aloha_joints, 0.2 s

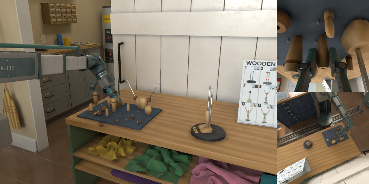R joints -4 82 121 140 -32 -80 89, 781 -65 56, 9 -52 -85, 98 18 -1, 21. Torso joints 703. Base. Camera -228 -732 474, 84 45 -30, 47 -88 -2
[-0.075, 1.427, 0.121, 0.140, -0.564, -1.400, 1.559, 0.22, 0.703, 0.000, 0.000, 0.000]

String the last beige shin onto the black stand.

[-0.071, 1.453, 0.119, 0.138, -0.553, -1.413, 1.535, 0.00, 0.703, 0.000, 0.000, 0.000]
